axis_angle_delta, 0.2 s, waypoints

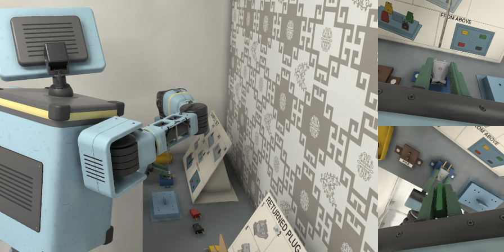R 534 -30 184, 0 0 -100, -9 -100 0, 18. L 518 -27 57, 58 -71 -39, -77 -63 -1, 29. Base. Camera -632 -897 812, 79 51 -35, 55 -84 1

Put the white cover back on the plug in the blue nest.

right position: 0.0 0.0 0.0; rotation: 0.37 -0.93 -0.03 0.4; gripper: 0.0
left position: 0.2 -0.2 -0.3; rotation: -0.08 0.00 1.00 0.6; gripper: 0.0
base: 0.0 0.0 0.0
